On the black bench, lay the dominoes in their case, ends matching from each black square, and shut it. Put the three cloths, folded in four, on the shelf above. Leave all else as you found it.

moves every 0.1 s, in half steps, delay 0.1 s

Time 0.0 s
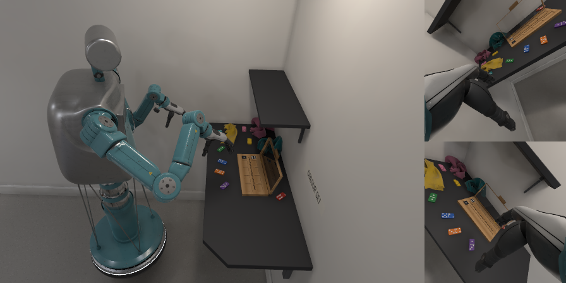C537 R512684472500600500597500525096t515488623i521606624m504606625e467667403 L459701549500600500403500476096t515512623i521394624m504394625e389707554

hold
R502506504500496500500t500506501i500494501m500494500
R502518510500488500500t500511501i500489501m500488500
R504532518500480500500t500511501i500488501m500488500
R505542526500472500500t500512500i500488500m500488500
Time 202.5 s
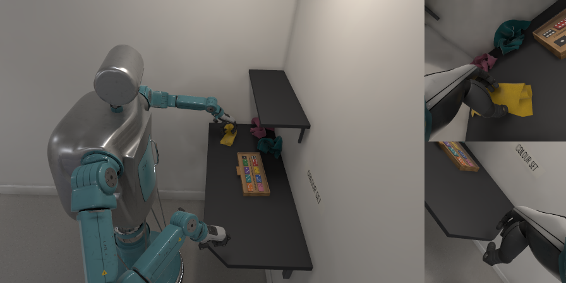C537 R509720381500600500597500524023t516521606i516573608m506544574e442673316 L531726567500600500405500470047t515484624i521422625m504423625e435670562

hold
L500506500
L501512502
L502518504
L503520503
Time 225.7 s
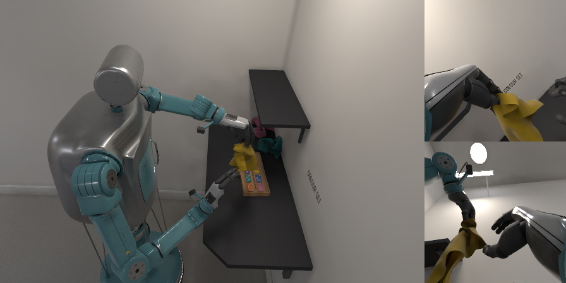C537 R526670423575470559503412452042t515518624i521575625m504575625e442701354 L538648442546588489414547520000t510461624i521453625m504448626e496658514

R524492520511500504500
R527490521504500500500
R527488521
R523490516
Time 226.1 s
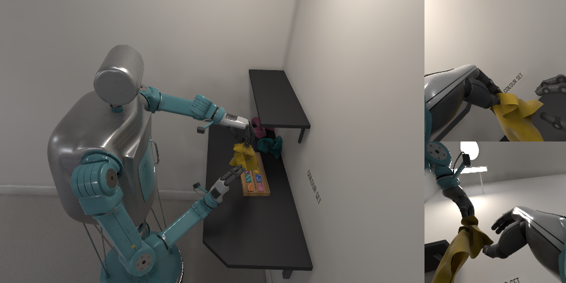C537 R531668428575468557505416446042t515518624i521575625m504575625e446703361 L538648442546588489414547520000t510461624i521453625m504448626e496658514

R516494511
R507498506
hold
hold
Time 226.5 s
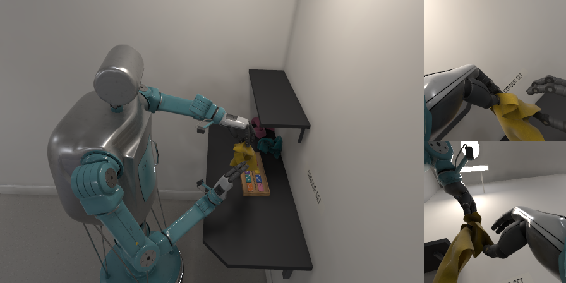C537 R534666430575468557505416446042t515518624i521575625m504575625e449702364 L538648442546588489414547520000t510461624i521453625m504448626e496658514

hold
hold
hold
hold
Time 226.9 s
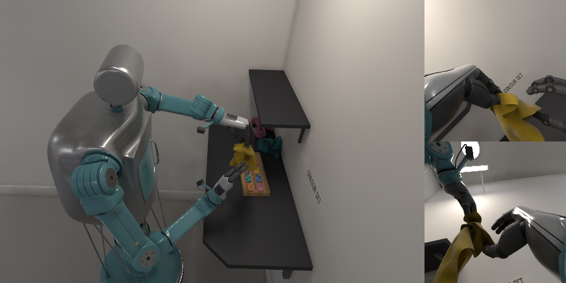C537 R534666430575468557505416446042t515518624i521575625m504575625e449702364 L538648442546588489414547520000t510461624i521453625m504448626e496658514

hold
Rt500504500i500497500m500497500
Rt500505500i500495500m500495500
Rt500505500
Rt500505500i500495500m500495500
Rt500504500i500495500m500495500
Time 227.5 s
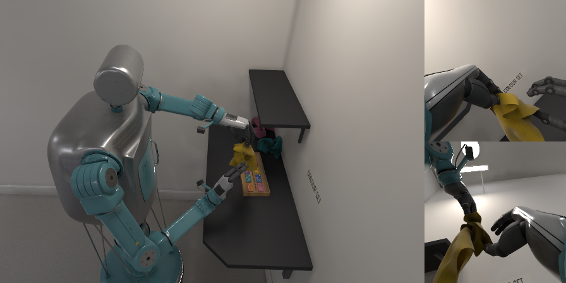C537 R534666430575468557505416446033t515523624i521571625m504571625e449702364 L538648442546588489414547520000t510461624i521453625m504448626e496658514

Rt500504500i500495500m500495500
Rt500504500i500495500m500495500
Rt500504500i500495500m500495500
Rt500505500i500495500m500495500
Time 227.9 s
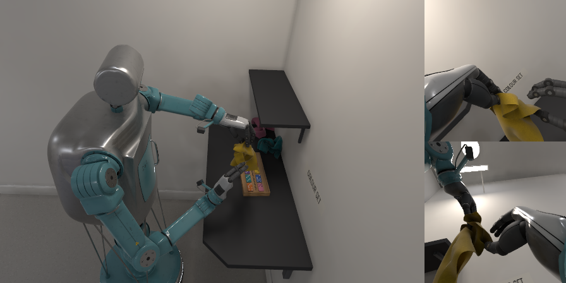C537 R534666430575468557505416446022t515527624i521565625m504565625e449702364 L538648442546588489414547520000t510461624i521453625m504448626e496658514

Rt500505500i500495500m500495500
Rt500505500i500495500m500495500
Rt500505500i500495500m500495500
Rt500505500i500495500m500495500
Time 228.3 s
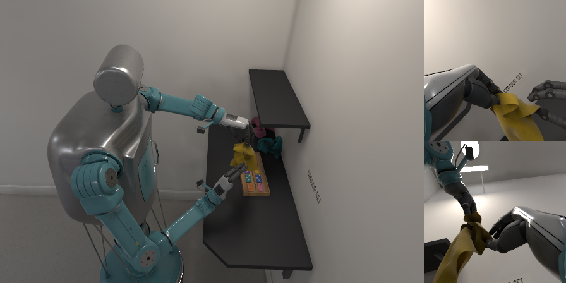C537 R534666430575468557505416446011t516533625i521559625m504558625e449702364 L538648442546588489414547520000t510461624i521453625m504448626e496658514

Rt500505500i500495500m500495500
Rt499505500i500494500m500495500
Rt499505500i500494500m500495500
Rt500505500i500494499m500495500
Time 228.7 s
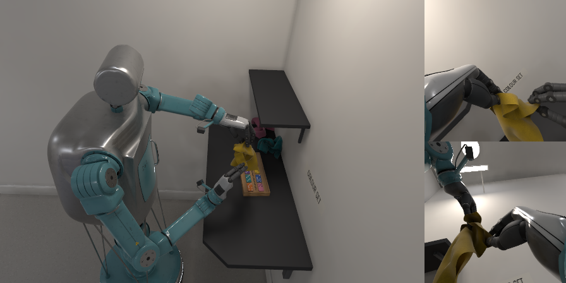C537 R534666430575468557505416446000t515539625i521553626m504553626e449702364 L538648442546588489414547520000t510461624i521453625m504448626e496658514

Rt500506499i500494498m500495499
Rt500507499
Rt501513496i499491497m500496498
Rt503529487i498482492m500491495
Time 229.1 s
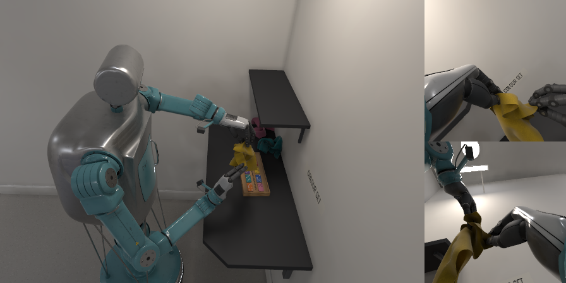C537 R534666430575468557505416446000t514538626i521549625m504549626e449702364 L538648442546588489414547520000t510461624i521453625m504448626e496658514

Rt506542476i496473485m501486492
Rt507544474i496471483m502486491
Rt507542475
hold
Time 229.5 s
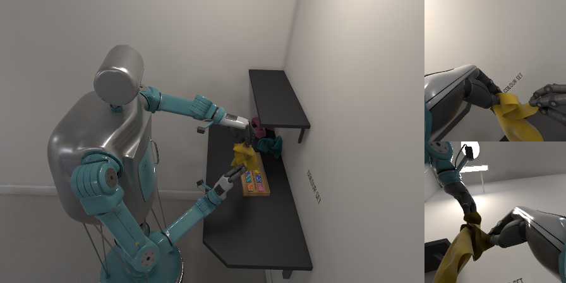C537 R534666430575468557505416446000t514542625i522548625m503548625e449702364 L538648442546588489414547520000t510461624i521453625m504448626e496658514

hold
hold
hold
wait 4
R500496496495500502500
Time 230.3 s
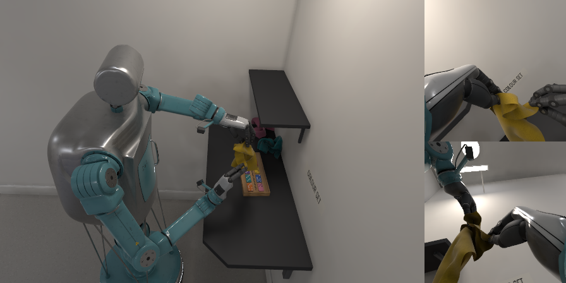C537 R534666430575468557505416446000t513542624i522548625m503547625e449702364 L538648442546588489414547520000t510461624i521453625m504448626e496658514

R501492488487498506500
R503486481480498509500
R502482479474498511500
R502480479473496512500e489488446
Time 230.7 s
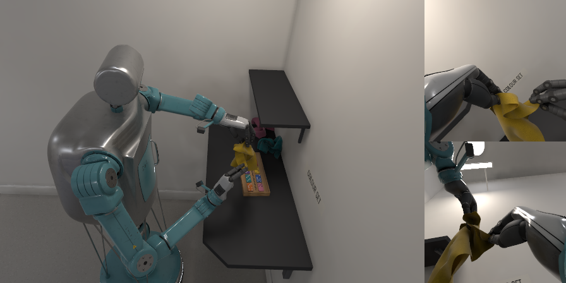C537 R534665427576476560509412454000t513543624i522548625m503548625e447702359 L538648442546588489414547520000t510461624i521453625m504448626e496658514

R501482478473496512500
R503480477472496510500
R502482479472496510500
R502484484478498510500
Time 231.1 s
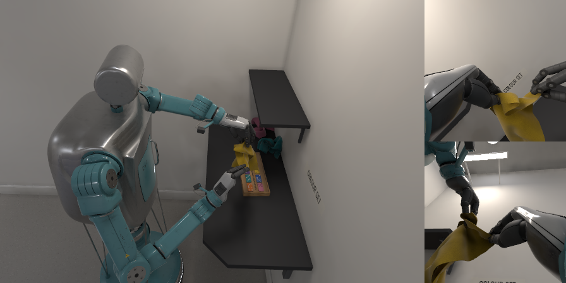C537 R535662423575496566518405473000t513544624i522548625m503549625e444699349 L538648442546588489414547520000t510461624i521453625m504448626e496658514

R501488488484498507500
R499494494
hold
R499500498500500500500
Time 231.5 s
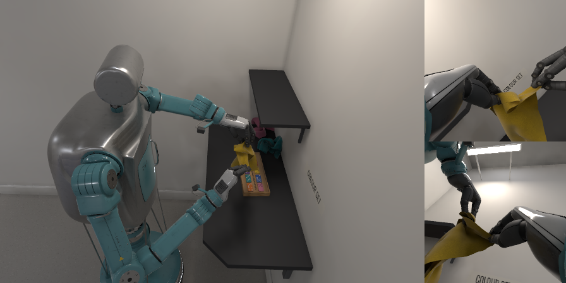C537 R535660421574508567524404486000t513544624i522548625m503550626e442699347 L538648442546588489414547520000t510461624i521453625m504448626e496658514

Rm503484491
hold
hold
hold
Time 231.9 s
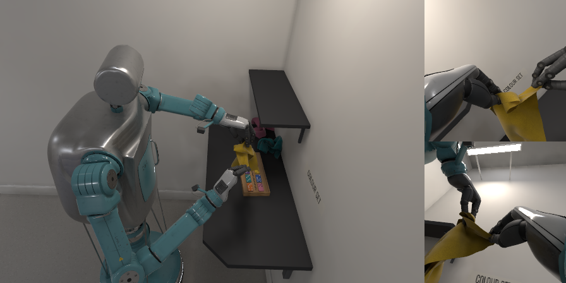C537 R535659420574508567524404486000t513544624i522548625m503550626e442699347 L538648442546588489414547520000t510461624i521453625m504448626e496658513

hold
Rt508539477
hold
hold
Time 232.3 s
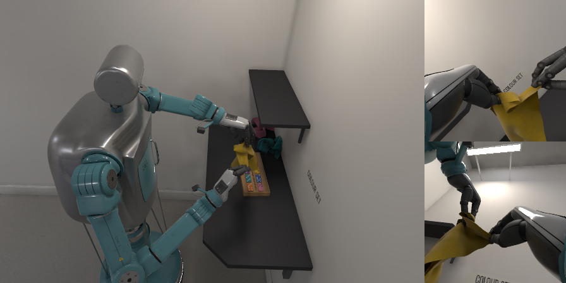C537 R535660420574508567524404486000t513545623i522548625m503550627e442699347 L538648442546588489414547520000t510461624i521453625m504448626e496658513

hold
hold
hold
hold
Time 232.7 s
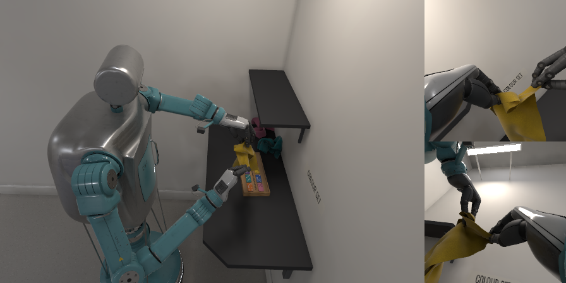C537 R535660420574508567524404486000t513545624i522549625m503550627e442699347 L538648442546588489414547520000t510461624i521453625m504448626e496658513

hold
hold
hold
hold
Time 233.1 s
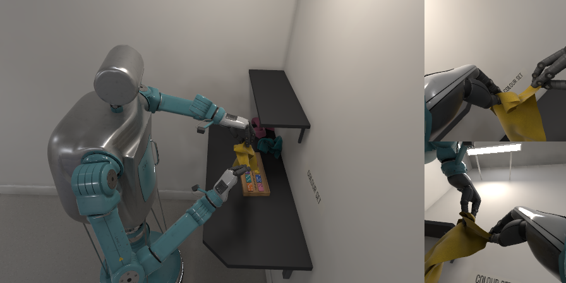C537 R535660420574508567524404486000t513546624i522549625m503550627e442699347 L538648442546588489414547520000t510461624i521453625m504448626e496658514

hold
Rm503483489
hold
hold
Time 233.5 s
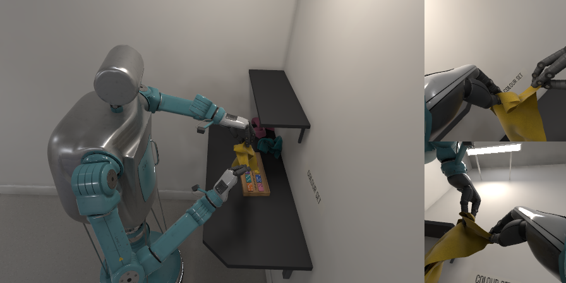C537 R535660420574508567524404486000t513546624i522549625m503550627e442699347 L538648442546588489414547520000t510461624i521453625m504448626e496658514

hold
R500500500
hold
hold
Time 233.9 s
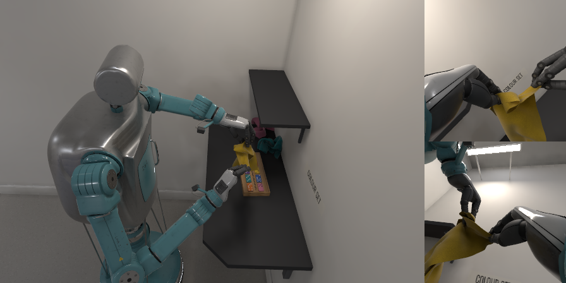C537 R535660420574508567524404486000t513546624i522549625m503550626e442699347 L538648442546588489414547520000t510461624i521453625m504448626e496658514

hold
hold
hold
hold
